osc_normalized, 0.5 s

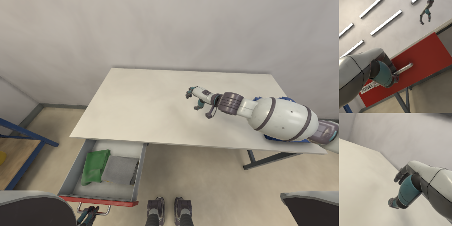R 616 -142 952, 32 20 -93, 79 49 37, 63, tips 21 16 153, 30 99 155, 6 99 154. L 74 391 708, 70 -5 -71, -71 4 -71, 0, tips 21 -51 152, 28 -64 154, 6 -59 152. Base. Head 0 55. Camera 155 0 1488, 57 0 -82, 0 -100 0

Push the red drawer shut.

[0.000, 0.000, 0.000, 0.000, 0.000, 0.000, -0.05, 0.000, 0.000, 0.000, 0.000, 0.000, 0.000, 0.000, 0.000, 0.000, 0.269, -0.016, 0.002, 0.000, 0.000, 0.000, 1.00, 0.003, 0.003, 0.006, 0.000, 0.000, 0.000, -0.003, 0.007, -0.003, 0.000, 0.000, 0.000, 0.000, 0.000]
